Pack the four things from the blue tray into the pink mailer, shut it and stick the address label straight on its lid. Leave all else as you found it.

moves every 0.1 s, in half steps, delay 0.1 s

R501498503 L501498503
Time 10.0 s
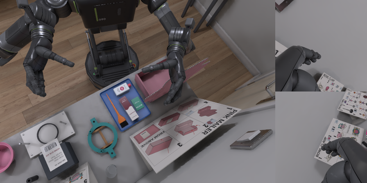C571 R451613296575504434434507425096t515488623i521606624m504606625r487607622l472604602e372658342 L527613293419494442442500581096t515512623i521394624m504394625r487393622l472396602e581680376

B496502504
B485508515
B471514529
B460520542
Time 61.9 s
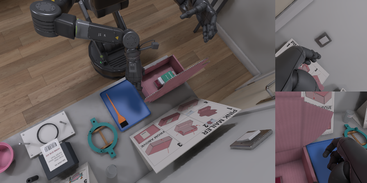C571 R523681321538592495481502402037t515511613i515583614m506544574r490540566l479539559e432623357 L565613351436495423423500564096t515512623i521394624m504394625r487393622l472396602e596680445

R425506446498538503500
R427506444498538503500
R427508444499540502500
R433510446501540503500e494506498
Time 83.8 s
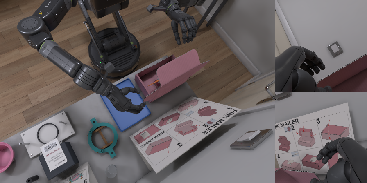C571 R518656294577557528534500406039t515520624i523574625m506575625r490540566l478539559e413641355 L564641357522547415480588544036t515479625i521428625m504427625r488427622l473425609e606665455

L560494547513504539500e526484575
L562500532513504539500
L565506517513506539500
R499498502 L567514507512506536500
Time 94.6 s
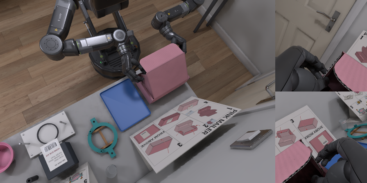C571 R524682331582537456459484410026t515526625i524566626m506567625r490541566l478539560e422665353 L572681359502536407401516504003t518461624i522440627m504445626r488450621l473449609e603679456

R484486521e487522506 L504500505
R474482522e476522508 L503500502
R460478510i500501500e459510512
R456476491502496504500
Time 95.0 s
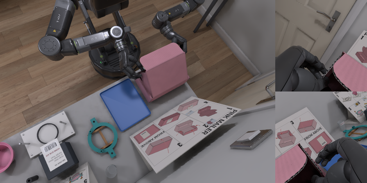C571 R520679334582537456459484410025t515526625i523565625m506567625r490541566l478539560e419668355 L573681360502536407401515504002t518461624i522441627m504446626r488450621l473449609e604679457

R463472469508490510500i501502500
R478468456512486515500 Li499508498
R494464449517480518500
R505460447519476522500
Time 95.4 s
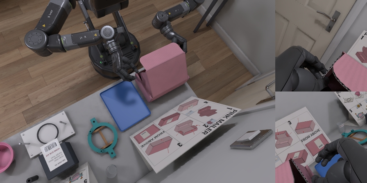C571 R514674328582546465467487407026t515526625i524567625m506567625r490541566l478539560e407663357 L573681360502537407401516504002t518460624i522441627m504446626r488450621l473449609e604679457

R508458446521476523500
R513458449520476525500
R520462453520476525500e523452491
R529466462523476524500
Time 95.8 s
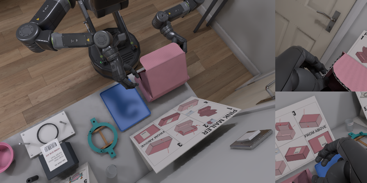C571 R516667318577562487485498401026t515526625i524567625m506567625r490541566l478539560e405654358 L573681360502536407401516504002t518461624i521441627m504446626r488450621l473449609e604679458

R536474473523476524500
R542480482520474525500
R547482485520474525500
R551482487520476525500
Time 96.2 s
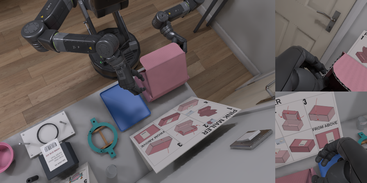C571 R523663312566574510501513401026t515526625i524567625m506567625r490541566l478539560e415646354 L573681360502537407401516504002t518461624i521441627m504446626r488450621l473449609e604679458

R552484488520476525500
R556488493518476523500
R561498501518478521500
R571512512516480520500
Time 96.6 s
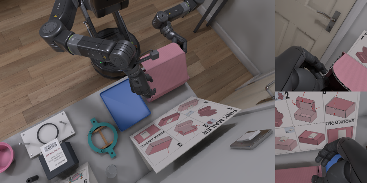C571 R533661311550581532515529405026t515526625i524567625m506567625r490541566l478539560e434640352 L573681360502537407401516504002t518461624i521441627m504446626r488450621l473449609e604679458

R582530524514482519500
R585540535514484516500
R572542539510488514500
R553536540506494509500 L499500502
